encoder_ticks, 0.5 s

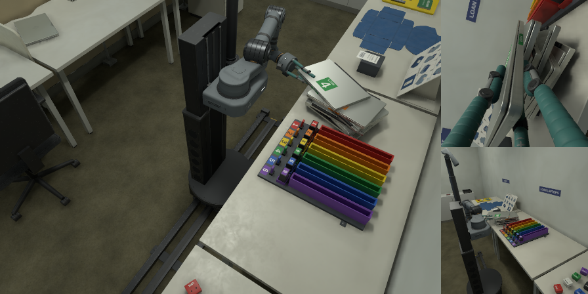R joints -80 -21 80 101 -96 109 -5, 306 377 118, 95 -31 0, -27 -82 -50, 32. Torso joints 756. Base. Camera 585 -943 1192, -32 51 -79, 84 54 0
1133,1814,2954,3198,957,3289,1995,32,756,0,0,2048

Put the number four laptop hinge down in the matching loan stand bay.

1133,1814,2955,3197,958,3287,1995,0,756,0,0,2048
